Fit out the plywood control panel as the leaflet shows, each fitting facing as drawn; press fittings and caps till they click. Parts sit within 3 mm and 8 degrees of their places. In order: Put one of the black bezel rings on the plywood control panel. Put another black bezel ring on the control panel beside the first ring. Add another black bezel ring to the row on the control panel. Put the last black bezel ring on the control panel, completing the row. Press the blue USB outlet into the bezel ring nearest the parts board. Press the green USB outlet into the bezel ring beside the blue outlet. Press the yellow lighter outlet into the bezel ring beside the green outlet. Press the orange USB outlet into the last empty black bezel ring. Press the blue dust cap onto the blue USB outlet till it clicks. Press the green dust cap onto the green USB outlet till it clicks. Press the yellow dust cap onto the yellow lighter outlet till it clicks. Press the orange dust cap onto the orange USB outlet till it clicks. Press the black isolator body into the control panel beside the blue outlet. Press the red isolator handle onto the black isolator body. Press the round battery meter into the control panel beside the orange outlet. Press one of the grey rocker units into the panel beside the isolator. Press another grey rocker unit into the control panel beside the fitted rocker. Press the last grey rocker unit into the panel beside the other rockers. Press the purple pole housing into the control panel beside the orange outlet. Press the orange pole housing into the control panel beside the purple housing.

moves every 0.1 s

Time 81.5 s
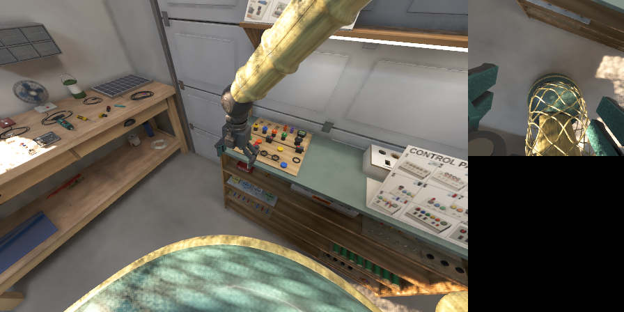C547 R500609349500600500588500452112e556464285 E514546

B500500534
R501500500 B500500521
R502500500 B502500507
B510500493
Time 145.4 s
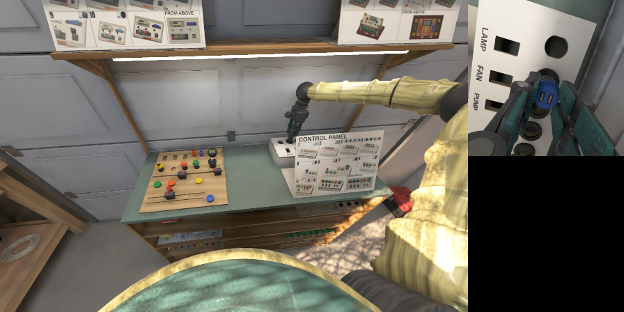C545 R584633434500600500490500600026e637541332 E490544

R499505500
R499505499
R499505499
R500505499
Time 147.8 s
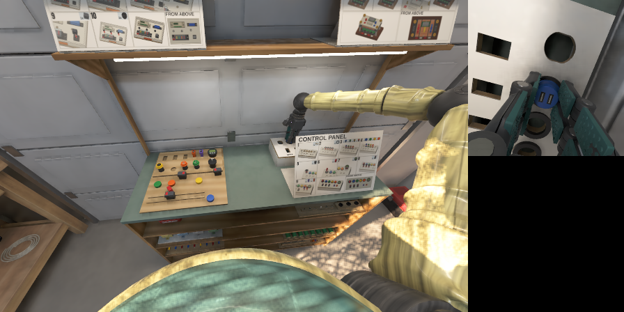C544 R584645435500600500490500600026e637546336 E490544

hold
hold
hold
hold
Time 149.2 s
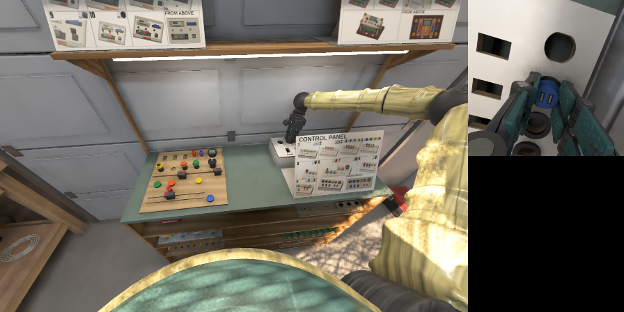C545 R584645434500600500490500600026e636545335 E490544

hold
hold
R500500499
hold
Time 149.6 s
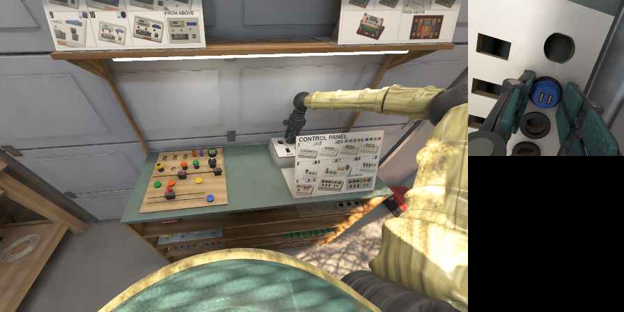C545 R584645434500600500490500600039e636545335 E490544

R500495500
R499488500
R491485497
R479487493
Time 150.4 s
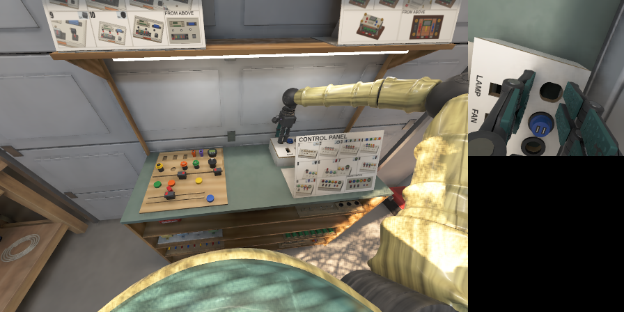C545 R565638429500600500490500600039e631539338 E490544

R444499484e477490514
R445499485e475491515
R445500485e473492516
R445501484500499501500e472493516
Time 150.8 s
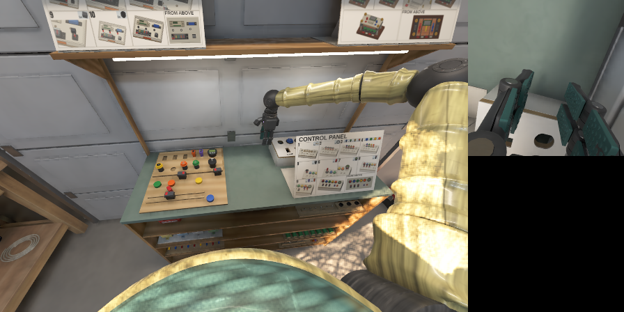C545 R541638423501600500490500600043e620535344 E490544

R445501484e470493516
R445501485e468493516
R445501484e465494516
R446502485e464495515
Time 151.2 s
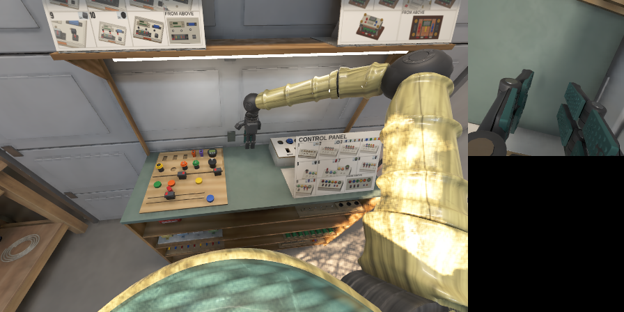C545 R517639417500600501489499599043e606532351 E490544

R446502485e463497515
R445502484e461498515
R445503484e460498514
R445504485e458499513
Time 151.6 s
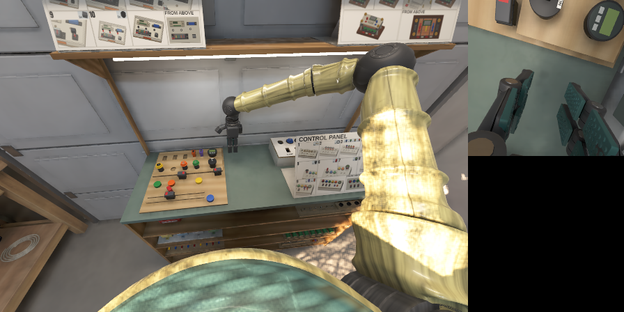C545 R494640410500600500489500599043e589530358 E490544

R445504485e457500512
R446505485e457502511
R447505484500499500500e456502509
R446506484e455504508
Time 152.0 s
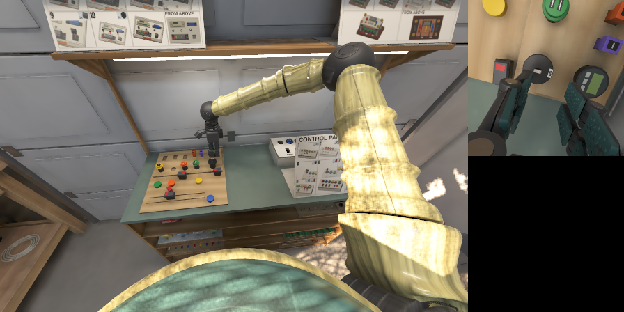C545 R473642405500600500489500599043e569531363 E490544

R447507485e455506507
R450509486e457507505
R460509489500500501500
R474509492
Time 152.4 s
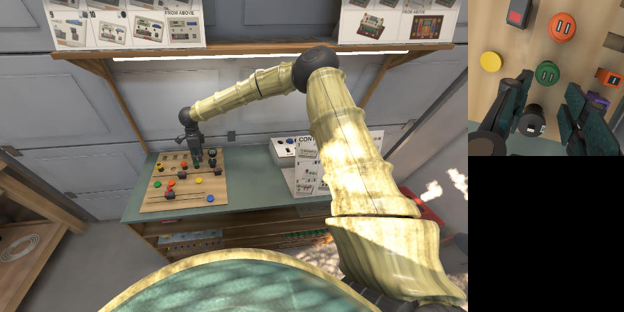C545 R449645399501600500489500599043e551533365 E490544

R487506496
R496503499
hold
R500500500
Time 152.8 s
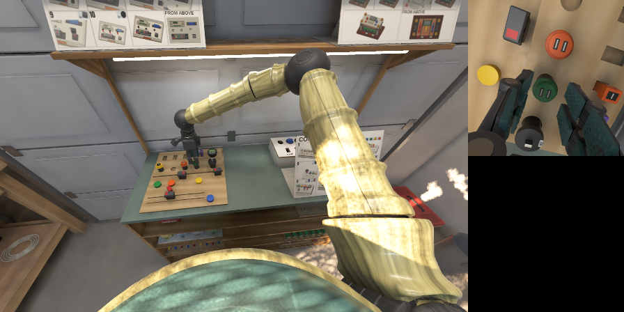C545 R446647398500600500489500599043e548534365 E490544

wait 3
R501500499
hold
R501500500
hold
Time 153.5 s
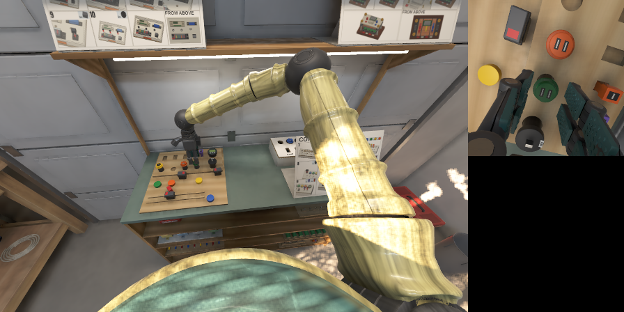C545 R446647398500600501489499599043e548534365 E490544

R500500500
R500502500
R501507500
R502512500
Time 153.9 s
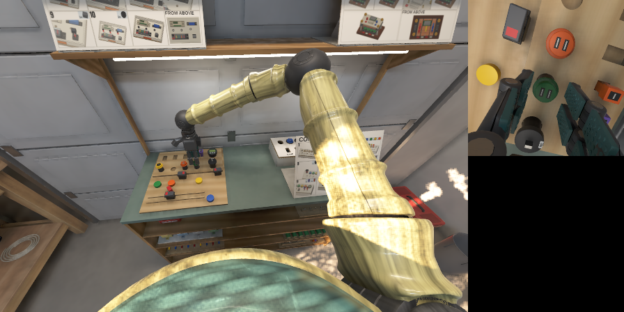C545 R446648398500600500489499599043e548535366 E490544

R501512500
R500508500e500508503
R500504500500500500500e501505502
hold
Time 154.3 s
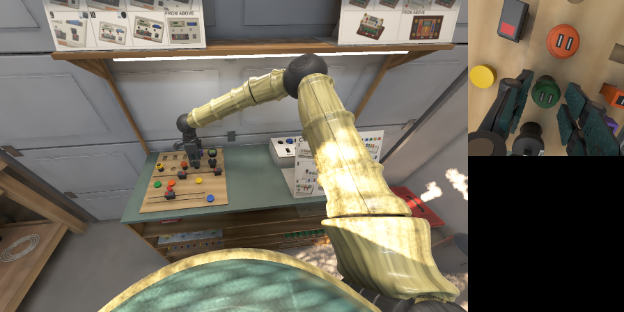C545 R447653398500600500489500599043e548538367 E490544

hold
R499499499500500500472
hold
R500500500
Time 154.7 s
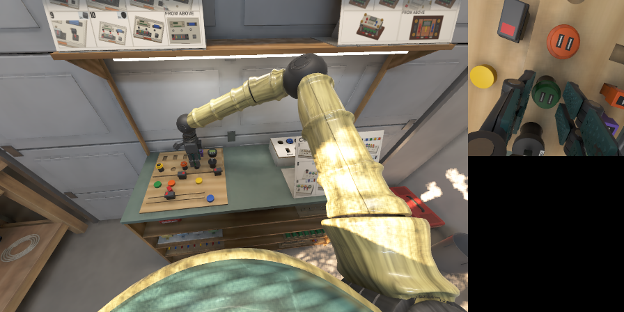C545 R447653398500600500489500599029e547538367 E490544

hold
R500500500
R500495500
R500486500
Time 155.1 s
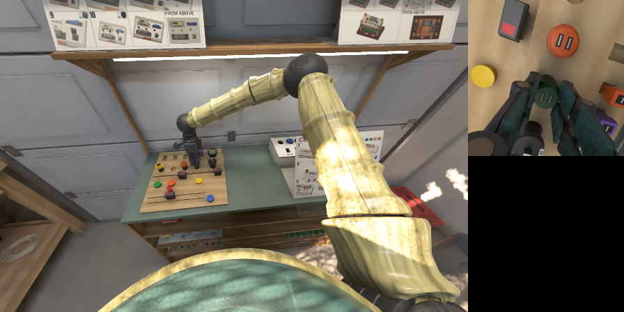C545 R447651398500600500489500599026e548537366 E490544

R502476500
R506469501e512485495
R518467504e523485494
R533468509e534484493
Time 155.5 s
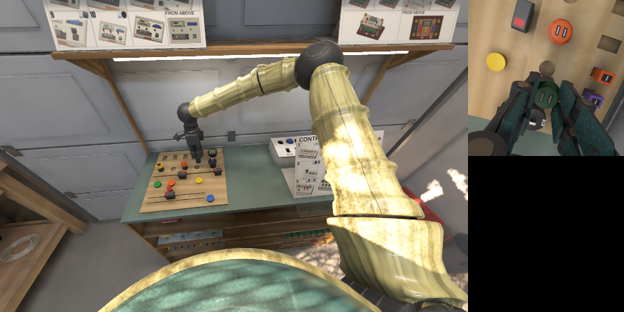C545 R452638399500600501489499599026e554530364 E490544

R544474512e542486492
R549481513e544491492
R551488513e545495491
R552492514e544498491
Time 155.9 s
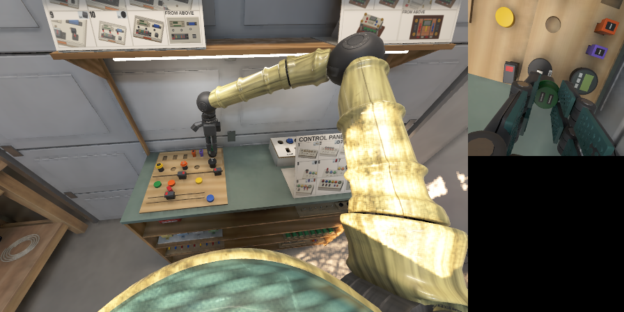C545 R473631405499600500489500599026e572526360 E490544

R553494514e543499490
R553496513e542500489
R553496514e541502488
R553497514e540503487
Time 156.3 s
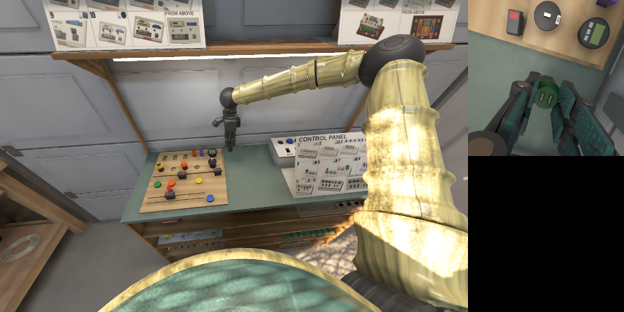C545 R497629411499600500489500599026e591526355 E490544

R553498514e538504486
R553498514e537505486
R553498514e536506485
R552498514e534505484
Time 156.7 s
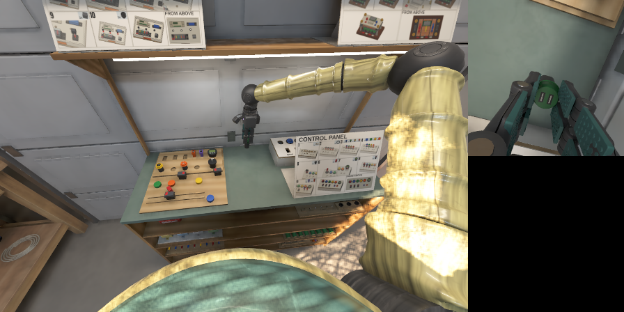C545 R520628416499600500489500599026e608529349 E490544

R552498513e533507484
R553497514e531507484
R553498514e530508483
R553498514e527508484
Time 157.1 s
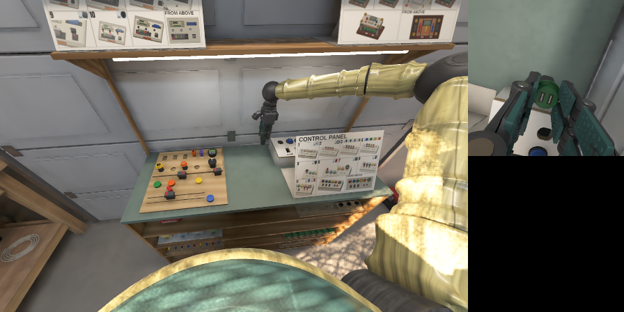C545 R543628422499600500489500599026e622532342 E490544

R553498514e526508484
R553498514501501499500e525508484
R552498513e522508485
R552498514e520509486
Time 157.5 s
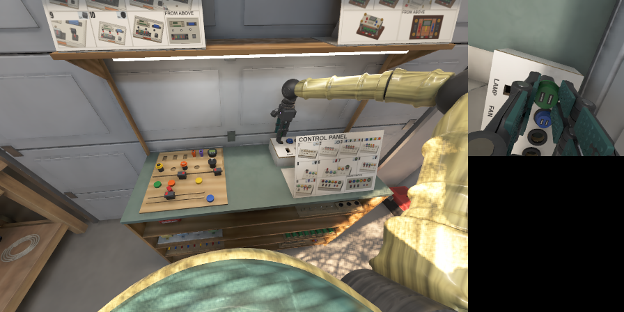C545 R566627428500600500489500599026e633536334 E490544

R552499514e518509487
R553500514e517509488
R551502513e515511490
R547505512
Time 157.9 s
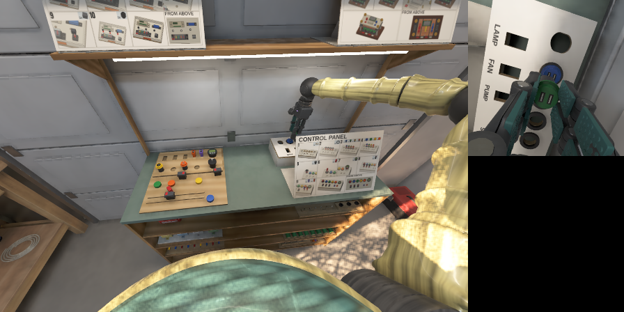C545 R589628434500600500490500599026e640541329 E490544

R536509509
R521512506
R508510503
R502504501
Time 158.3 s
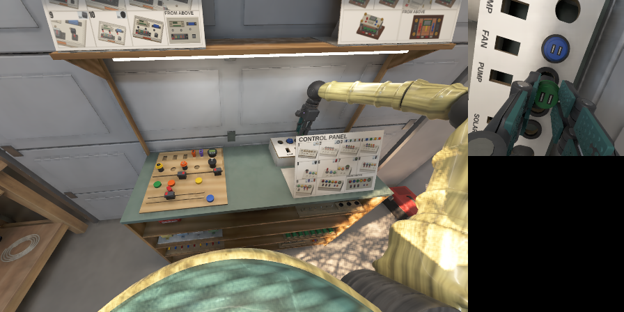C545 R598632436500600500489500599025e642543328 E490544

hold
hold
hold
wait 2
R498499499
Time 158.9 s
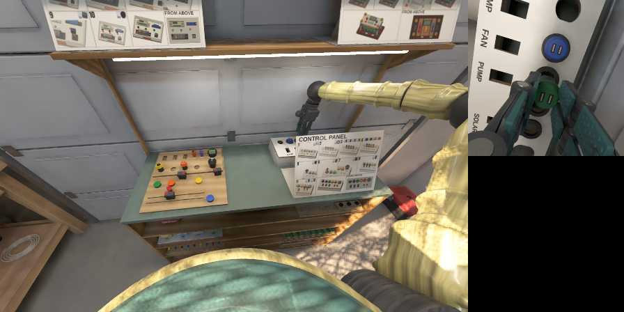C545 R598632436500600500489500599025e642543328 E490544

hold
hold
hold
R499500500
R499502500
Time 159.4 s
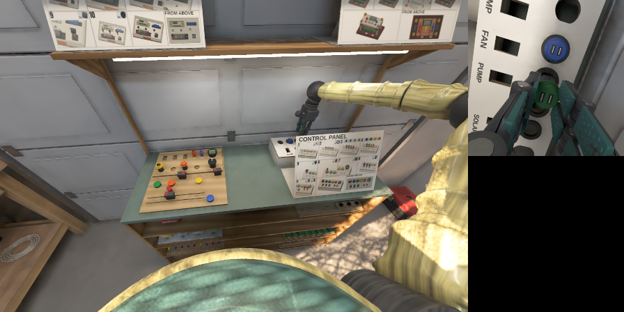C545 R597633436500600500489500599025e642543329 E490544

R499504500
R499505499
R499505499
R499505499
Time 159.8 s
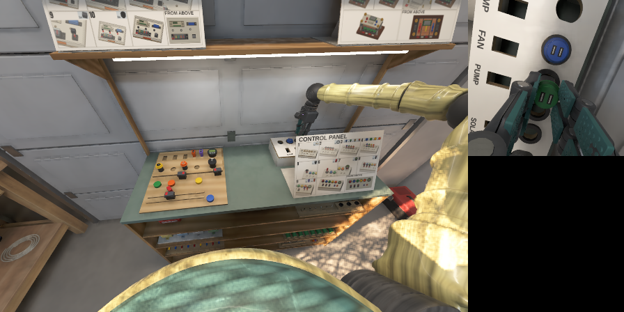C545 R597635436500600500489500599025e642544329 E490544

R499504500
R499504500
R499505500
R499505500
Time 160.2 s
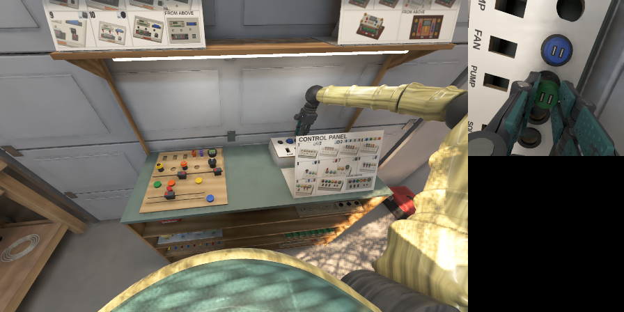C545 R597638436500600500489500599025e642545330 E490544

R499505500
R499505500
R499505500
R499505500
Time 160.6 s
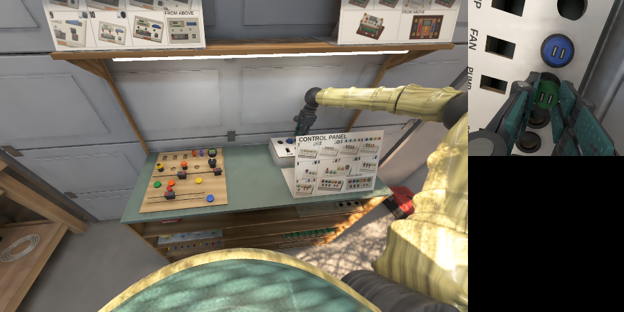C545 R597640436500600500489500599025e641545330 E490544

R499505500
R499505500
R500505500e502506500
R500505500
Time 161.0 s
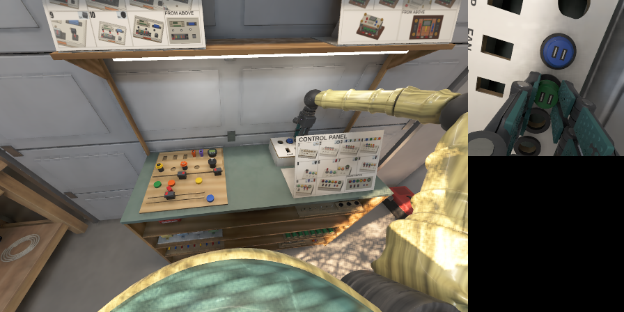C545 R598642436500600500489500599025e641547331 E490544

R499505500
R499505500
R499506500
R499506500
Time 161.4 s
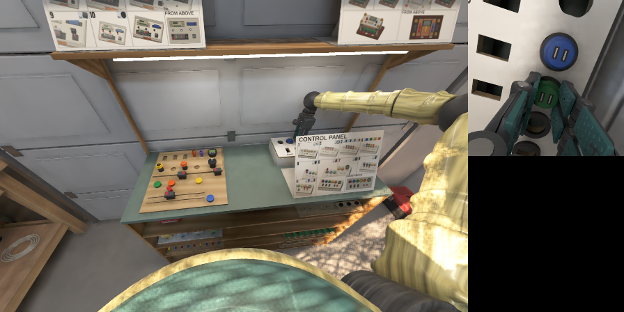C545 R597644436500600500489500599025e641548331 E490544

R500506500
R500508500
R500511500
R500513500
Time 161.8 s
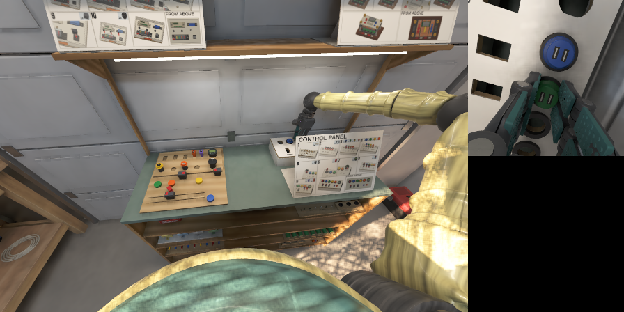C544 R598645436500600500489500599025e641548332 E490544

R500516500
R499517500
R500501501
hold
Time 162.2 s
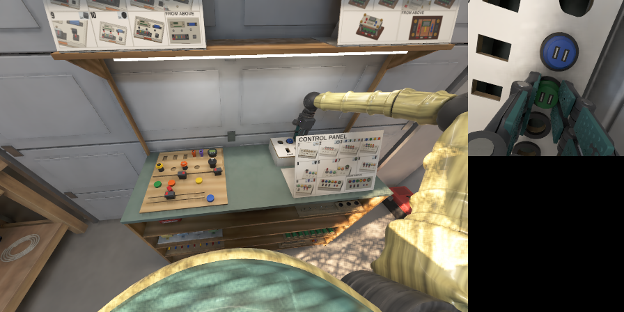C545 R598645436500600500490500599025e641547331 E490544

hold
R499501500
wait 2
R500500500500500500500
hold
